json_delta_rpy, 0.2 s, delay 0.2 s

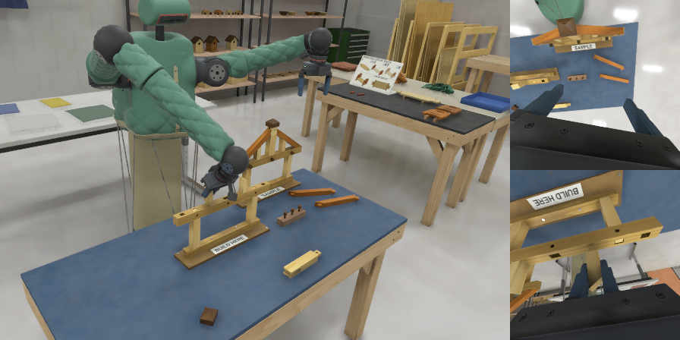R 759 21 986, -56 -19 -81, 32 -95 0, 21. L 530 530 1253, 0 0 -100, 0 100 0, 110. Base. Camera 1867 -348 1651, -81 39 -44, 40 91 8

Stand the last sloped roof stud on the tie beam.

{"right": {"position": {"x": -0.1, "y": 0.6, "z": -3.3}, "grip": 0.00}, "left": {"position": {"x": -0.3, "y": 0.2, "z": 0.1}}}
